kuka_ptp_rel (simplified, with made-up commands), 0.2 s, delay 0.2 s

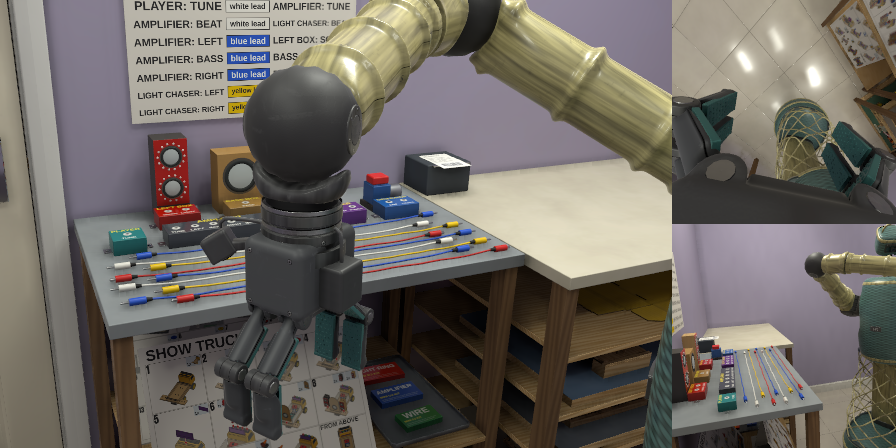R joints 117 -4 89 104 116 81 -75, 437 316 161, 0 0 -100, 0 -100 0, 112. Torso joints 551. Base. Camera 131 739 503, 51 -79 -34, -83 -55 3

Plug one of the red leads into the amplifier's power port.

PTP_REL {A1 -0.08, A2 -0.03, A3 -0.11, A4 0.06, A5 -0.11, A6 -0.11, A7 0.05}
SET_torso({t1 -0.9})
